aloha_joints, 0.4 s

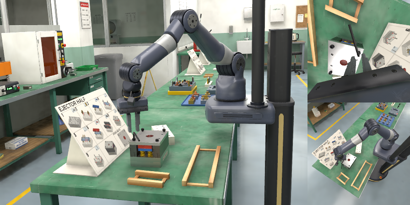R joints -54 61 56 -5 66 -66, 417 461 152, 4 -8 -100, 85 53 -1, 20. Torso joints 592. Base. Camera 6 1712 531, 25 -95 -21, -97 -24 -5
[-0.941, 1.057, 0.977, -0.087, 1.147, -1.151, 0.18, 0.592, 0.000, 0.000, 0.000]

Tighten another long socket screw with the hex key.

[-0.941, 1.081, 0.984, -0.089, 1.115, -1.147, 0.18, 0.592, 0.000, 0.000, 0.000]
